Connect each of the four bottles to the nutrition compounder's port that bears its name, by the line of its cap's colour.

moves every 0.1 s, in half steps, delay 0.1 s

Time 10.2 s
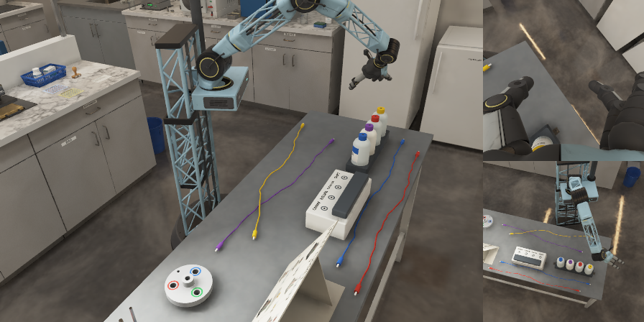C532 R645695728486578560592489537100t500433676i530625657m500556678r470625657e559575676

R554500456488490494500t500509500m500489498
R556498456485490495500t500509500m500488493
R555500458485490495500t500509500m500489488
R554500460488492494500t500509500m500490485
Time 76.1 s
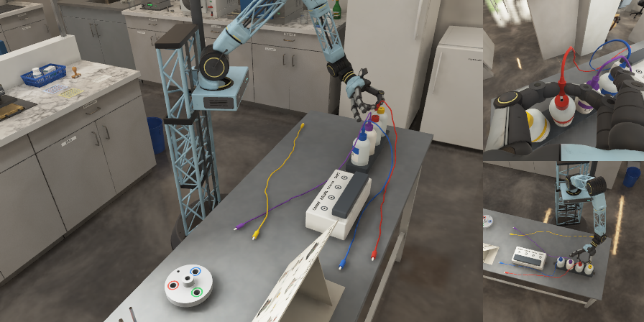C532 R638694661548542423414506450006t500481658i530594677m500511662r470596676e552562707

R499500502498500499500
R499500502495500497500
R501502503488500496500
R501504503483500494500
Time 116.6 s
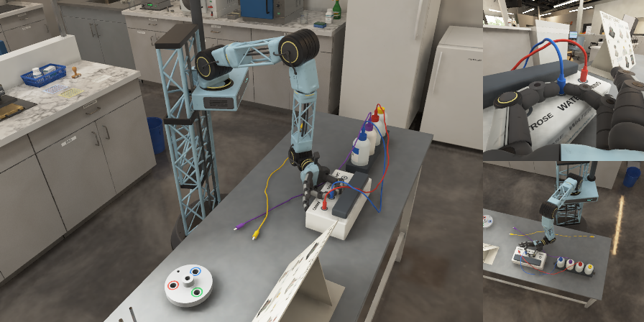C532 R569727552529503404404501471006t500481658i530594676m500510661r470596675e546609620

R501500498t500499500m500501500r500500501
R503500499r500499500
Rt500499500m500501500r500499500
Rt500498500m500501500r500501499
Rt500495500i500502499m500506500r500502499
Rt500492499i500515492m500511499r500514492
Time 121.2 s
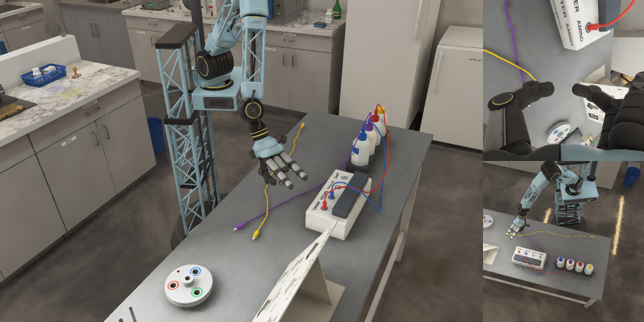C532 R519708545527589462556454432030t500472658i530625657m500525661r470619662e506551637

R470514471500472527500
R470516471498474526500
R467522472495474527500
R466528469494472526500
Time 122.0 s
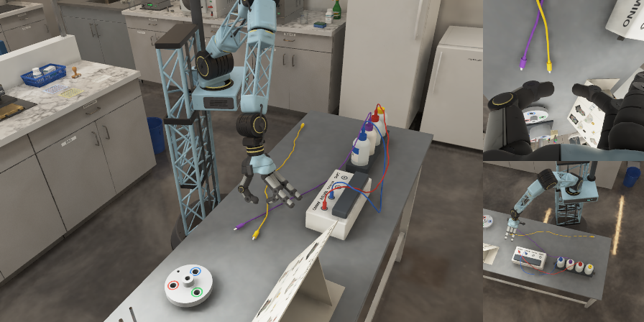C532 R503720532506593464592481466030t500472658i530625657m500525661r470619662e514564625

R475548478491480518500
R482544487495488511500
R488542492496492507500e458520459
R494542495497494505500e482524469
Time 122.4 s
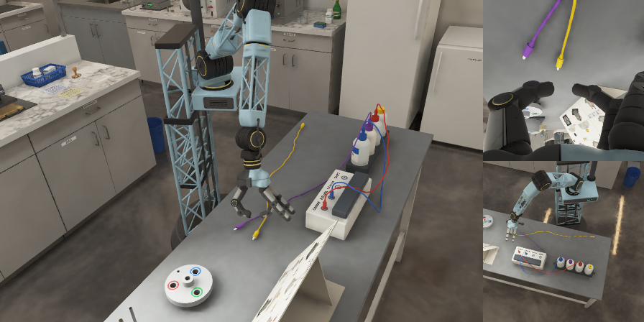C532 R498730528500592460597491479030t500472658i530625657m500525661r470619662e506569616

R497540496e520532483
R499526497e536528496
Re524514501
hold
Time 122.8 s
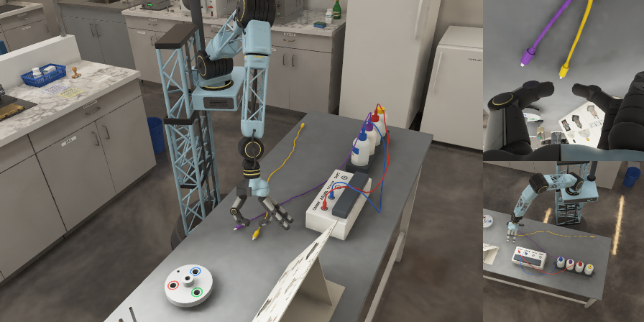C532 R498737527499591459598492481030t500472658i530625657m500525661r470619662e510575613

R499500502
hold
R504500502
R502502501500504500500
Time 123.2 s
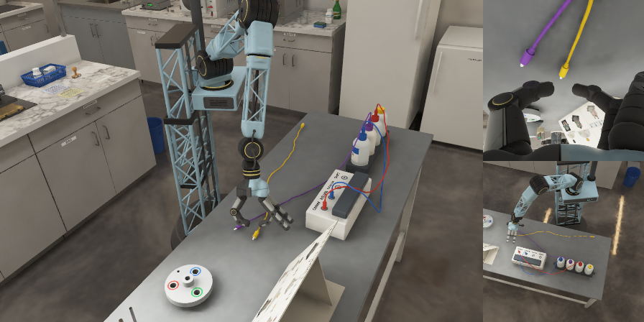C532 R497738527500591459598492481030t500472658i530625657m500525661r470619662e510575614

R503508499500510500500
R504520497500518500500
R504530496500528500500
R504534496500528500500
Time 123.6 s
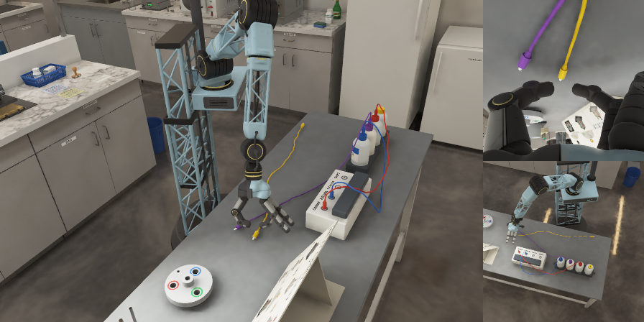C532 R498741527495591460595492471030t500472658i530625657m500525661r470619662e508577611

R503536495500522500500
R503536499500514500500
R503528499
R502518501
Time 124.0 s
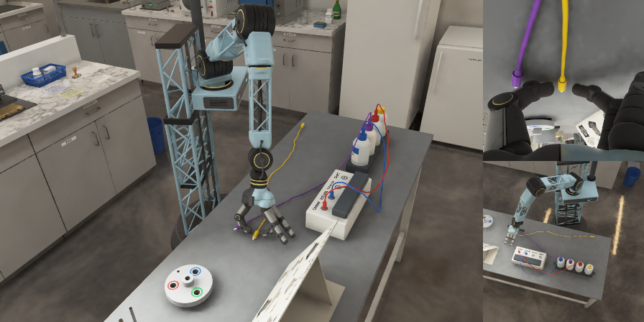C532 R498748526489591461590493457030t500472657i530625657m500525661r470619662e510583607

hold
hold
Rt500498503m500499500
Rt500501502m500496499
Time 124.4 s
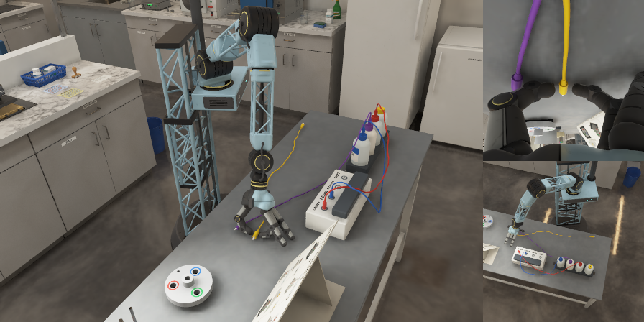C532 R498749526489591461590493458028t500474656i530625657m500525661r470619662e510583607

Rt500503502m500494499
hold
Rm500495500
Rt500502502m500495500
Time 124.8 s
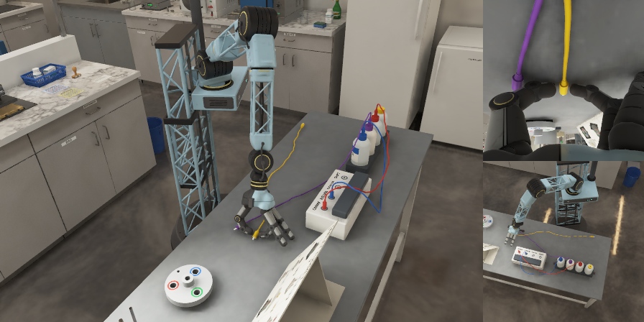C532 R498749526489591461590493458020t500476656i530625657m500520660r470619662e510583607

Rm500495500
Rt500502502m500495500
Rt500503502m500495500
Rt500503502m500495500
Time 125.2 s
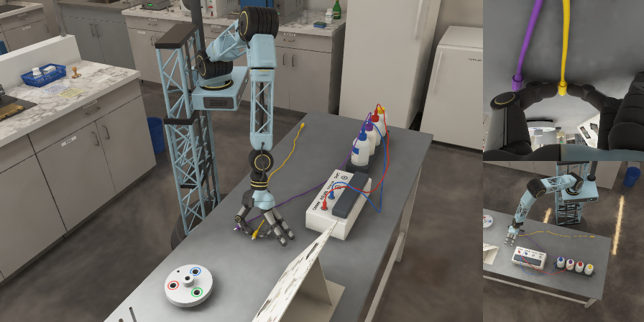C532 R498749526489591461590493458013t500478656i530625657m500514660r470619662e510583607

R504510497t500499502m500500501
Rt500500501i500499501m500497498r500505496
Rt500502500i500496504m500494496r500501499
Rt500504500i500491507m500491495r500496503
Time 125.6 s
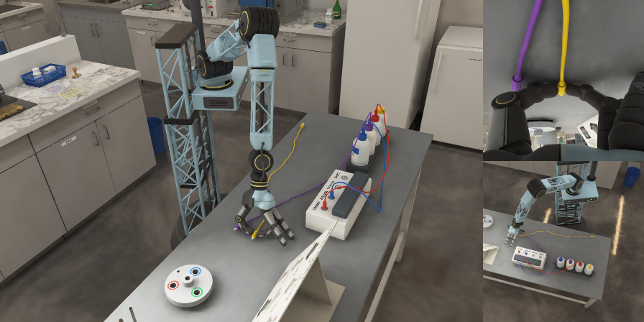C532 R498749526489591461590493457010t500479655i530624658m500512660r470620661e510583607

R504508497t500503500i500491507r500493506
Rt500504500m500491496r500494504
Rt500505500i500492506r500496503
Rr500496503
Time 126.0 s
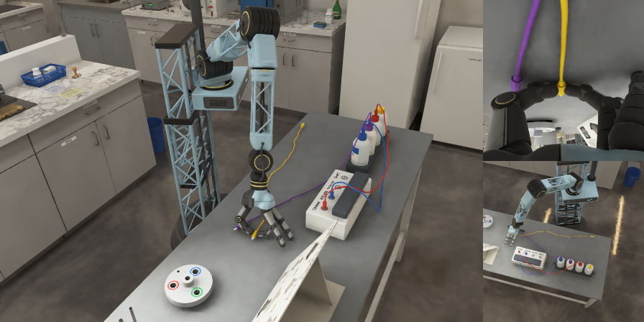C532 R498749526490591461590492457008t500479656i530620661m500511659r470611668e511583608

Ri500492506m500491496r500494503
Rt500505499r500498501
R501502498t500512496m500481489r500501499
R501490498t500519490i500492506m500470478r500498501
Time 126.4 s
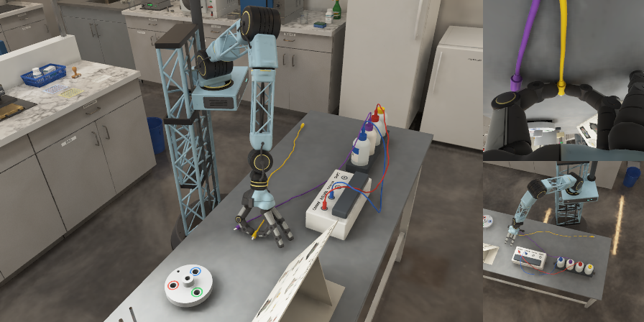C532 R498749526490591461590492458008t500480656i530619662m500511660r470607671e511583608

R500466500500502500500t500523486i500492506m500466472r500496502
R503438504499504497500t500524485i500492505m500464470r500495503
R515434510499510488500t500522487i500492505m500466473r500494503
R532452516500518478500t500520488i500492505m500468476r500494503
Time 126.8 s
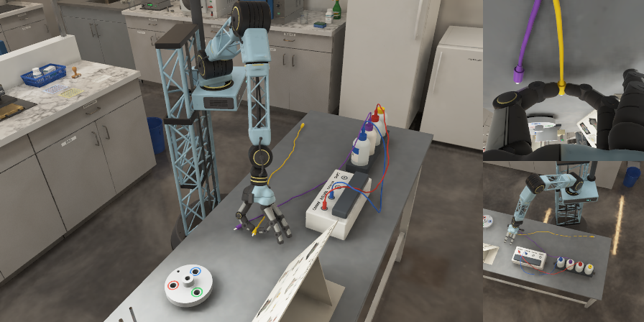C532 R499740526491591460589489455007t500481657i530609669m500511661r470603673e498573609

R539470520500524473500t500521486i500492505m500465472
R541478521500526473500t500523484i500492504m500463468r500496502
R538480522501526471500t500521486i500494503m500465472r500496501
R537480521501526471500t500524484i500495502m500463468r500497501
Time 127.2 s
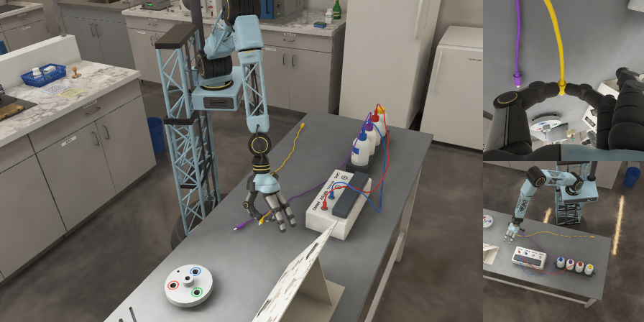C532 R508733531502592461576473440007t500481658i530599674m500511661r470597675e496567613

R537480519499524470500i500496502r500498501
R541482521498524472500
R541482521500526473500
R540482523501526471500
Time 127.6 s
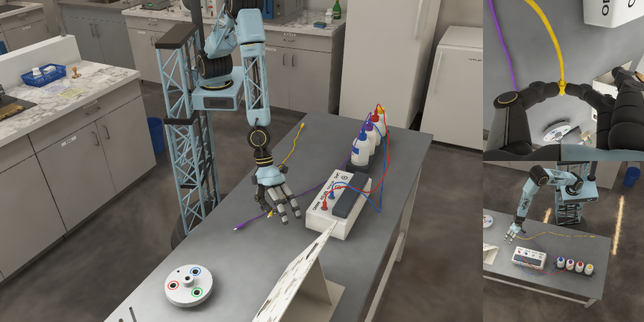C532 R517729535513590459555459428006t500481658i530595676m500511661r470595677e500564619

R537480519499524470500
R540482523498524472500
R543482522498524472500
R541482521500526473500
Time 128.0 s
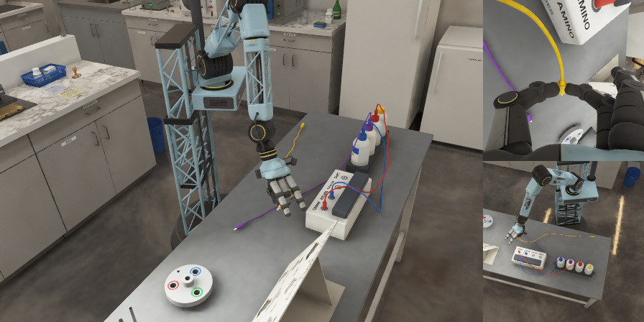C532 R526724540524586455530449419006t500481658i530595677m500511661r470594677e505561624

R539482520501526471500
R540482523499524470500
R540482523498524472500
R540482523498524472500
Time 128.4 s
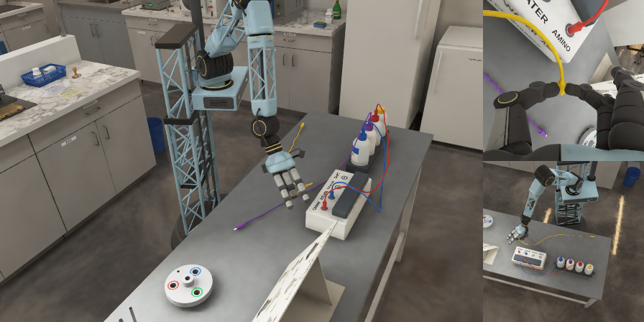C532 R535720544532580449502445416006t500481658i530595677m500511661r470594677e508559628

R541484521498524472500
R541486521498526472500
R540486523499526470500
R540486523499524470500
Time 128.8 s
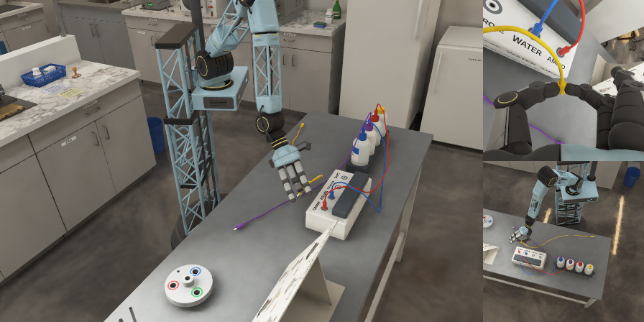C532 R544716548537572441475447419006t500481658i530595677m500511661r470594677e512559631

R539488520500524473500e528506516
R541492521500526473500
R544492524498526472500
R540492523498524472500
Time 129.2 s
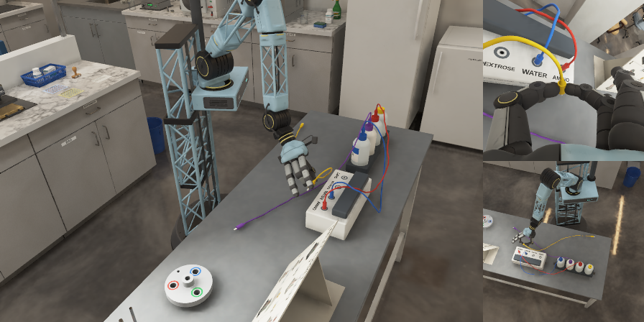C532 R553714553540563434449455427006t500481658i530595677m500511661r470594677e518560635

R538494522498524472500
R541496521498526472500
R545494523498526472500
R543494522498524472500
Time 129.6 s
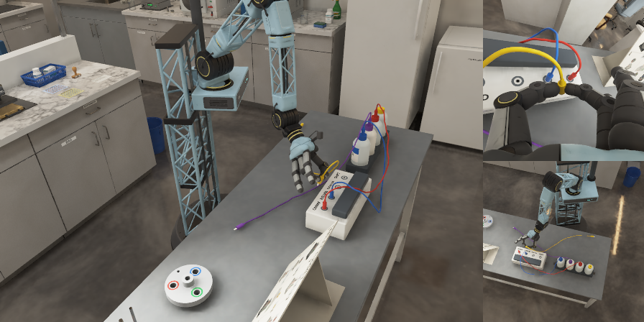C532 R562712557538555425427468439006t500481658i530595677m500511661r470594677e525562637

R540494523498526472500
R543494522498526472500
R543494522498526472500
R542494523498524472500
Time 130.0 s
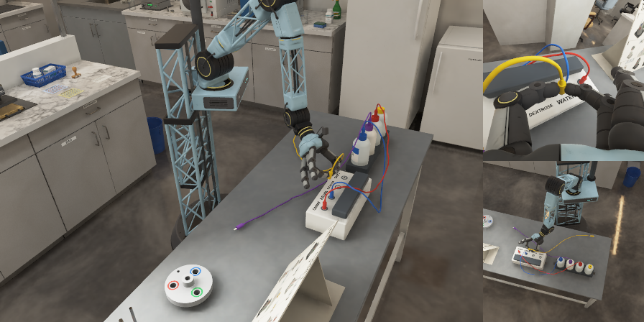C532 R571711562534546418412485455006t500481658i530595677m500511661r470594677e532566640

R537506519499522475500
R533522514499518479500
R523536507499512488500
R511538501498504495500t500522485i500499500m500465471
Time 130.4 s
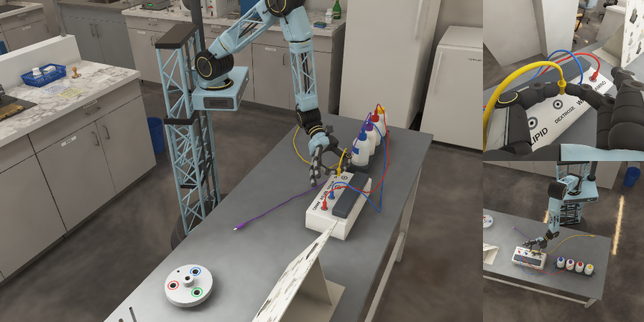C532 R579713566528541413405500469006t500481658i530595677m500511661r470594677e539573639

R503528499t500519487i500496501m500468476r500496501
R500512500t500516490i500493503m500473481r500494502
Rt500513492i500493502m500478485r500494502
Rt500512493i500498501m500480487r500499501
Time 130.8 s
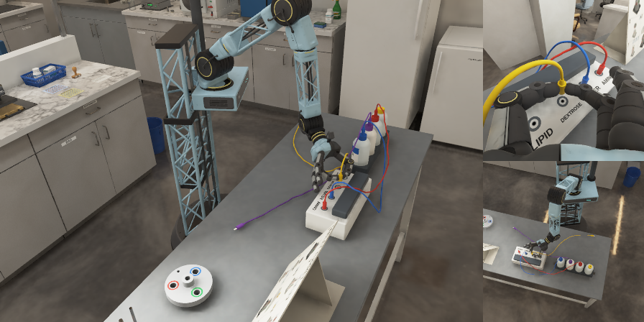C532 R579718565528540413405501470006t500481658i530590678m500511662r470590678e541577638

Ri500503499r500502499
Ri500506498r500504498
hold
R498500499
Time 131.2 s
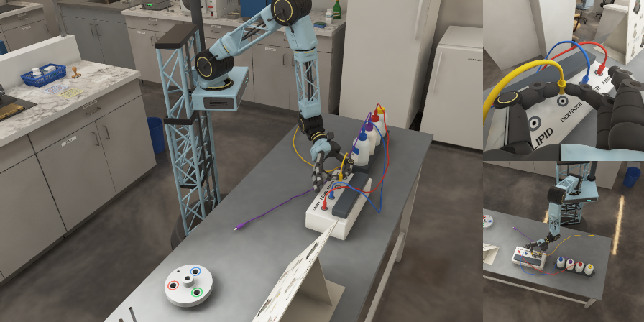C532 R579718566528540413405501470007t500481658i530592678m500511662r470591677e541577638

R498504499t500512493i500502499r500502499
R496508503
R496512504
R496516504
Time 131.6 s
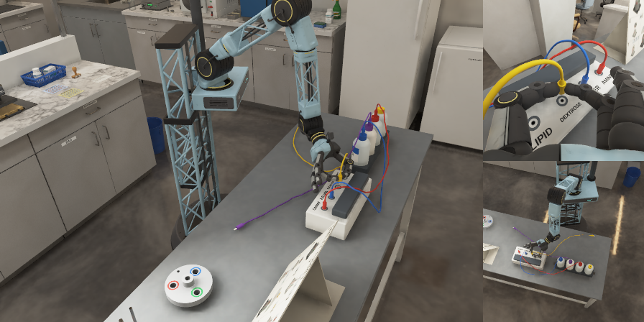C532 R579719566528540413405501470007t500481658i530594677m500511662r470593676e541578637

R496516503
R499514502
R499512502
R501512503
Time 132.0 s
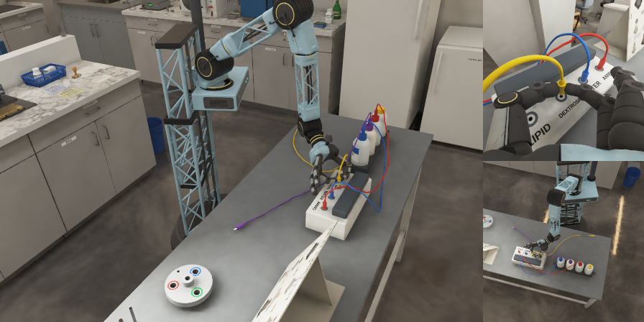C532 R578723566528540413405501470007t500481658i530594677m500511662r470594676e543581636

R500510500
R500510500
R500508500r500501500
Rt500515491i500501500m500476484
